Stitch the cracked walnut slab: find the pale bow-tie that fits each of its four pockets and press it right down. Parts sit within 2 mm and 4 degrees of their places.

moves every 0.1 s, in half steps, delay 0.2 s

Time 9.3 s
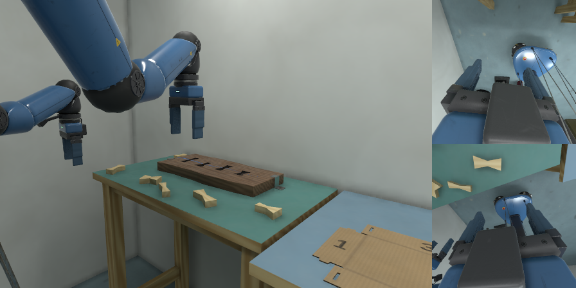C510 R479533439500600500565500424094e456499367 L380562480500600500565500424094e370518402

hold
B501501499
B505504497
L500500500 B509507495
B514510492
B518514489
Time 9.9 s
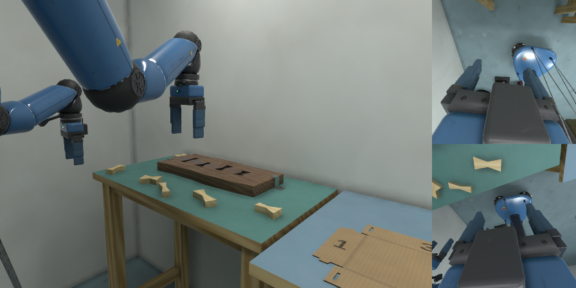C510 R480532440500600500564500423094e456499368 L381562482500600500564500424094e371518403

B522517486
B525519484
B528522483
B531524481
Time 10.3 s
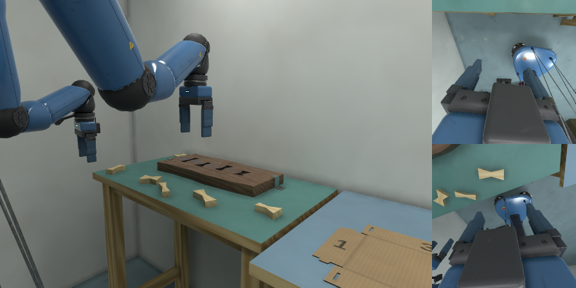C510 R486533447500600500561500421094e459499375 L388562493500600500562500421094e375518413

B533525480
B535526479
B536527478
B537527478
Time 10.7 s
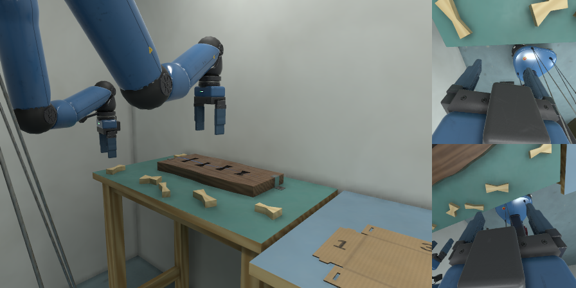C510 R496532459500600500557500418094e465499387 L401562510500600500557500418094e383518431

B536527478
B535527478
B534526479
B532524480
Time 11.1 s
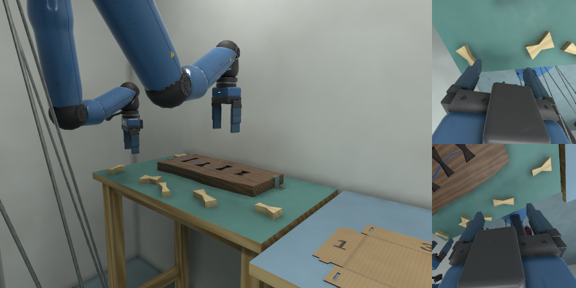C510 R509533471500600500551500414094e473499402 L418562528500600500551500414094e394518450

B530522482
B527520484
B523518486
B519515488
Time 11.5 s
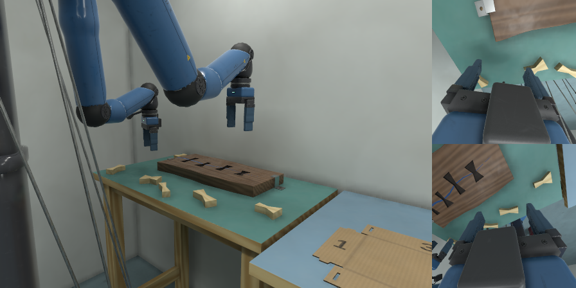C510 R520533481500600500546500411094e481499414 L433563543500600500546500411094e405518467

B515512491
B511508493
B506505496
hold
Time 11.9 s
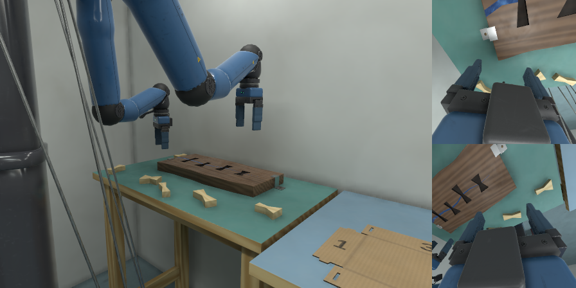C510 R527533486500600500543500410094e486499421 L442563552500600500543500410094e412518478

hold
hold
R500506498e500506500 L500506498e500506500
R500522502e500522500 L500522502e500522500
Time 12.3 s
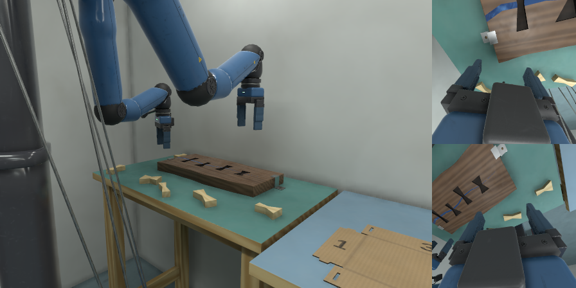C510 R528533486500600500542500409094e487499423 L443562552500600500542500409094e413518480

R500538502e500536500 L500538502e500536500
R500546502e500542500 L500544502e500542500
R500546500e500542498 L500544500e500542500
R500538498e500540500 L500538498e500540500
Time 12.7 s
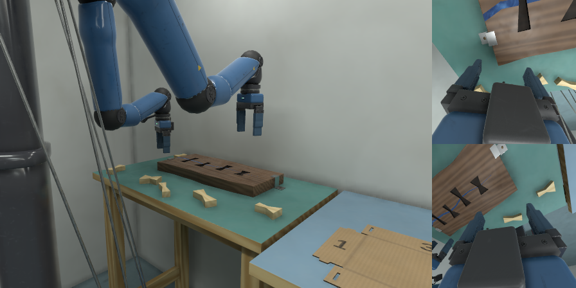C510 R528539486500600500542500409094e486504423 L443569552500600500542500409094e413523479

R500524498e502534502 L500526498e500534502
hold
hold
hold
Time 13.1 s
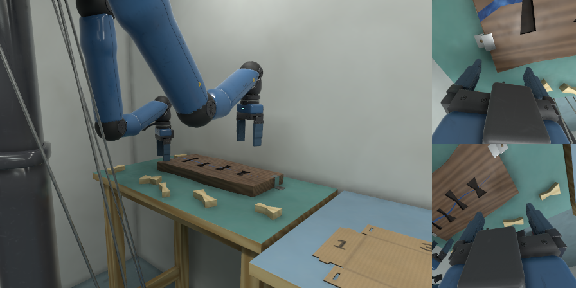C510 R528546486500600500542500409094e487512423 L443576552500600500542500409094e413532480

hold
hold
R506510487 L500486498500494500460
R514520474 L494474499500484500460
R527532451 L465478495500474500460
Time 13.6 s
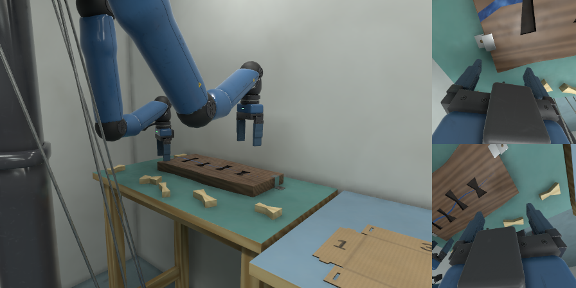C510 R528546486500600500542500409094e487512423 L443576552500600500542500409094e413532480

R542538429 L429488487500466500500
R552536407 L402496481500462500500
R559526394 L388498481500460502460
R560522390 L384500481500458502472
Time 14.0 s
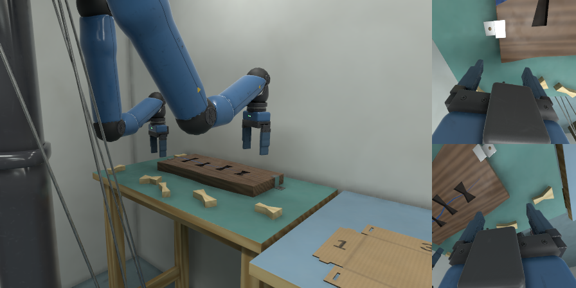C510 R534553476500600500542500409094e487517415 L435572551501600500558500419080e412532477

R562518391 L386502481500460502500
R564512391 L396504482498460502500
R564508391 L409508486498462502500
R564504391 L427516489500468502500
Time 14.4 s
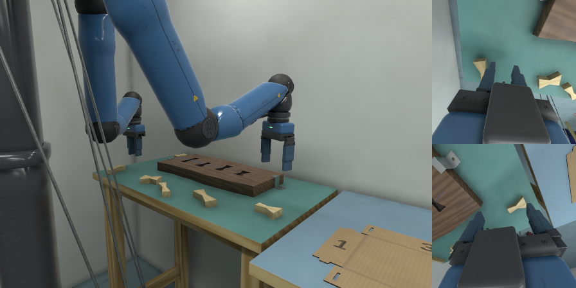C510 R547558452500600501542501409094e488522402 L410571547501600500581500441038e411532470

R564500391 L446524492500476502500
R564496391 L471524494500488502500
R564492391 L490520498
R559486398
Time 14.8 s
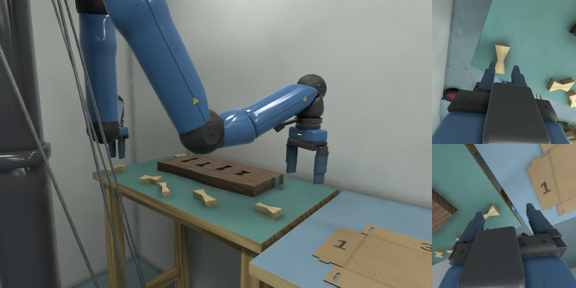C510 R561559427500600501542501409094e492523393 L393575545501600500593499462038e412532469

R552484407 L498502500
R543478427
R534474444
R523482462
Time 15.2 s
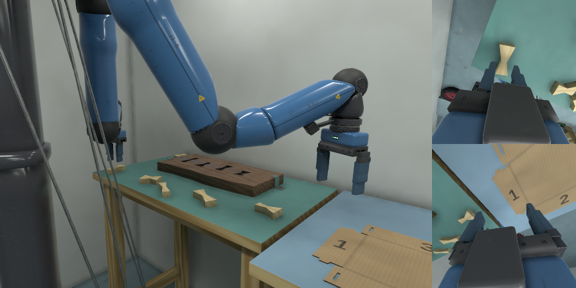C510 R574556405500600501542501409094e499520386 L392578544500600500593500463038e412532468

R514494474
hold
R502500498
hold
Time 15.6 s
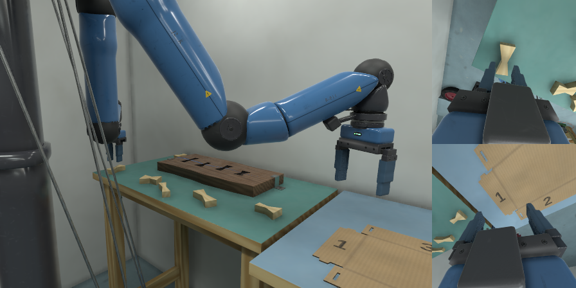C510 R579553395500600500542500409094e504518383 L392578544500600500593500463038e412532468

L500500500
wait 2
L502510502
L502522502
L500530500
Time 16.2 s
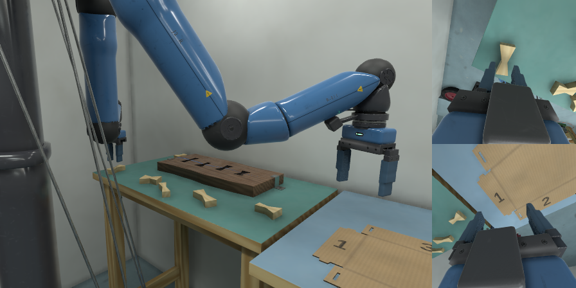C510 R579553395500600500542500409094e504518383 L392578545500600500593500463038e412532468

L500534502
L500530500
L500520500
hold
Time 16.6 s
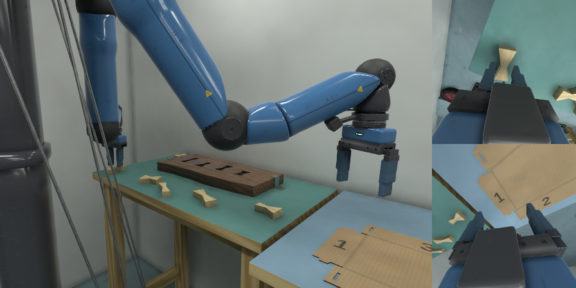C510 R579553395500600500542500409094e504518383 L392584545500600500593500463038e412532468

L500502500
hold
hold
L500498500500500500463
hold
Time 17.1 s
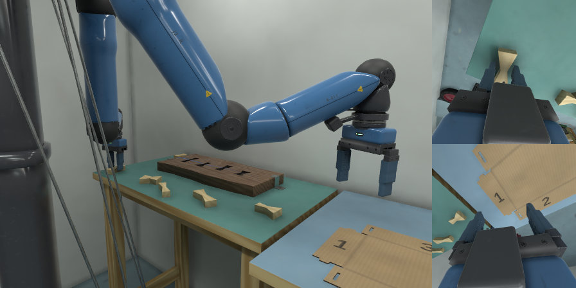C510 R579553395500600500542500409094e504518383 L392587545500600500593500463038e412532467

hold
hold
hold
hold
L500498500
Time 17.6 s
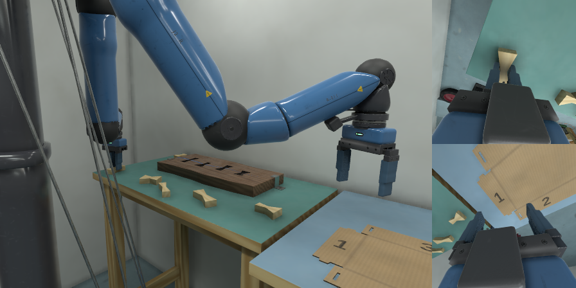C510 R579553395500600500542500409094e504518383 L392587545500600500593500463021e412532467

L500484500
L502466500
L512440498
L530424497
L567436500498502500500
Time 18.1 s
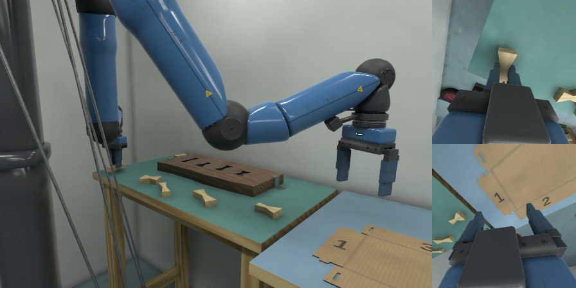C510 R579553395500600500542500409094e504518383 L392583545500600500593500463021e412532468

L601458501498506500500
L617480496500508498500
L622494489500510498500
L622500477500512498500
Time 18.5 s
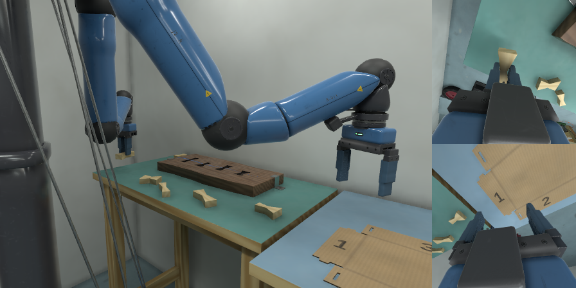C510 R579553395500600500542500409094e504518383 L406569545499600500592501461021e411532468

L621500471500512498500
L621500473499512496500
L625500481499512496500
L625502485500510498500
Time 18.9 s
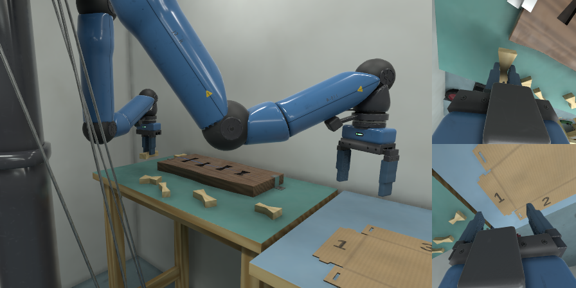C510 R579553395500600500542500409094e504518383 L433569540499600500589501454021e409532467

L625502485498510498500
L625500485498512498500
L627500485500512498500
L625500485500512498500
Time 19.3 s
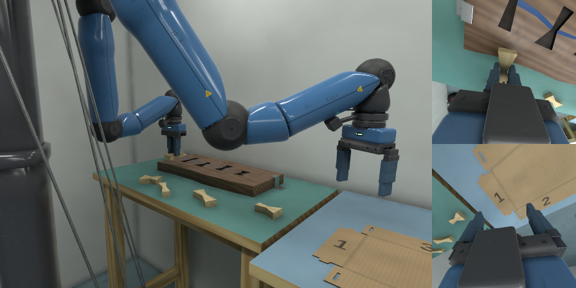C510 R579553395500600500542500409094e504518383 L460569536499600500585501447021e413532476

L623500485500512498500
L617500486500512498500
L605504488500510498500
L585510489500508498500
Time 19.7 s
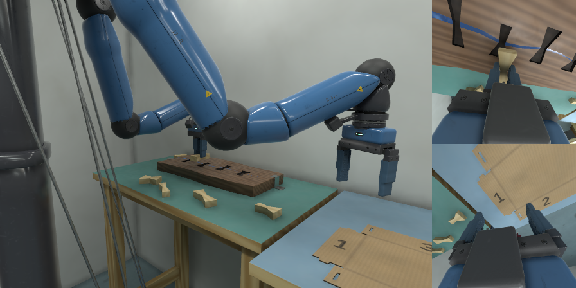C510 R579553395500600500542500409094e504518383 L487569533499600500579501439021e426530485

L566514492500508498500
L540518496
L516518498
L504512497
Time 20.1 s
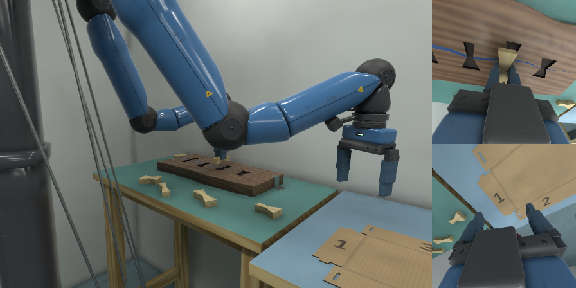C510 R579553395500600500542500409094e504518383 L507571530500600500575500434021e439526490

hold
hold
hold
L500500500
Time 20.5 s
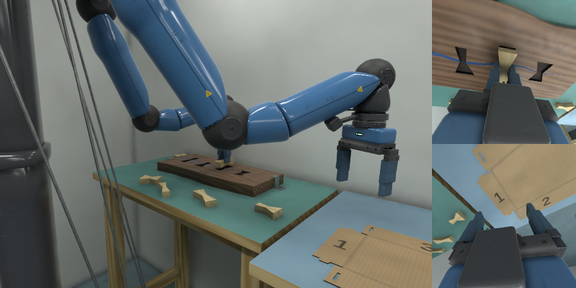C510 R579553395500600500542500409094e504518383 L509574530500600500574500433021e440525490

L500504500
L500508500
L500510498
L500510498
L500510500
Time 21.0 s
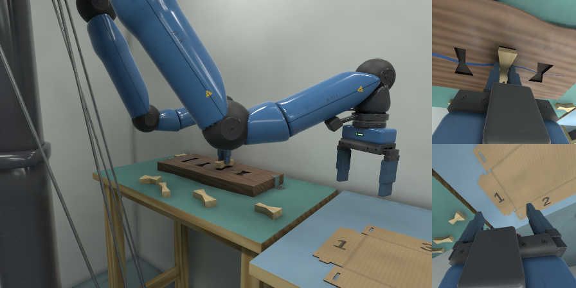C510 R579553395500600500542500409094e504518383 L509575530500600500574500433021e440526490

L500508500
L500508500
L498510500
L498510500
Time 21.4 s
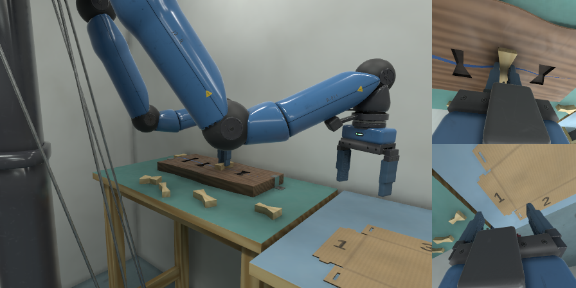C510 R579553395500600500542500409094e504518383 L509577529500600500574500433021e440526490

L500508500
L500508500
L500510500
hold
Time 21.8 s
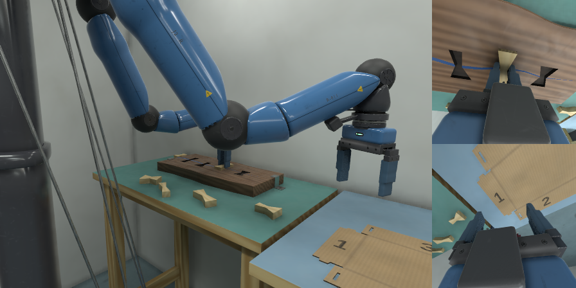C510 R579553395500600500542500409094e504518383 L509579529500600500574500433021e440526490

hold
R502500502 L500508500498500500512
hold
L500504500
L500502500
L500500500
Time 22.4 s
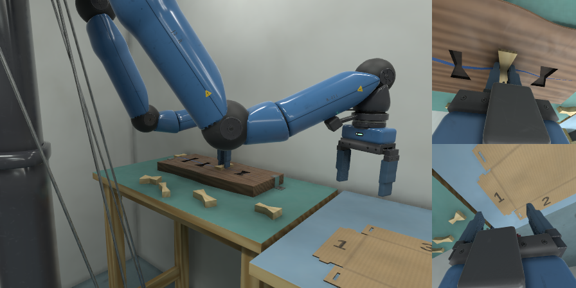C510 R579553394500600500542500409094e504518383 L509579529500600500574500433021e440526490

L500492500500500500500
L500480498
L493468495500498500500
L469468472500488500500
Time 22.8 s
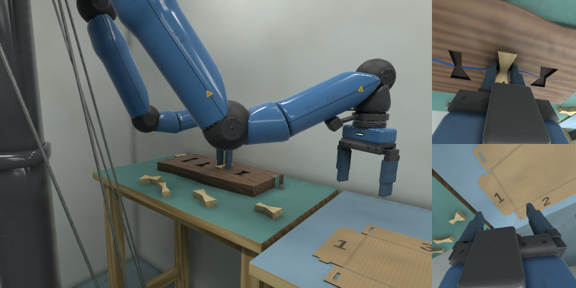C510 R580553395500600500542500409094e504518383 L509579530500600500574500433033e440526490

L441474448500476500500
L420486429500462502500
L408494417500452502500
L404498414500448500500
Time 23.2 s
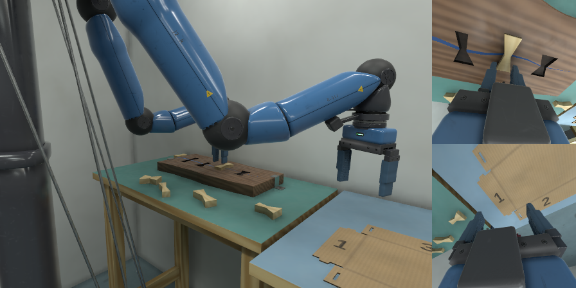C510 R580553395500600500542500409094e504518383 L502572524500600500580500441033e433528486

L404500414498448500500
L404502414498446500500
L404502416498446500500
L411504421498446500500
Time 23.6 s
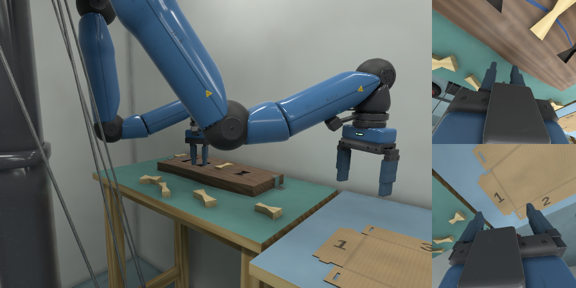C510 R579553395500600500542500409094e504518383 L482571506500600500597500475033e411532473

L420508429500448502500
L434516441500456502500
L451522457498468500500
L472524476498482500500
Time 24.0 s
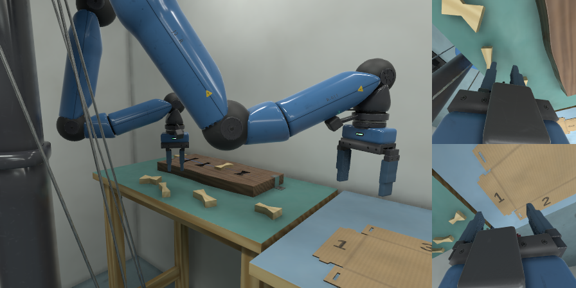C510 R579553395500600500542500409094e504518383 L462572489500600501599500515033e387529466

L491522491
L498514498
hold
hold
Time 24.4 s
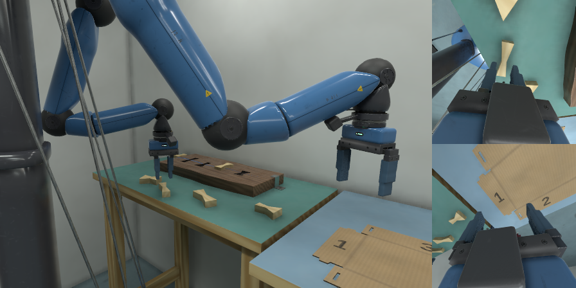C510 R579553395500600500542500409094e504518383 L455577483500600500595500531033e378526466

hold
L500510500
L500522500
L500530500
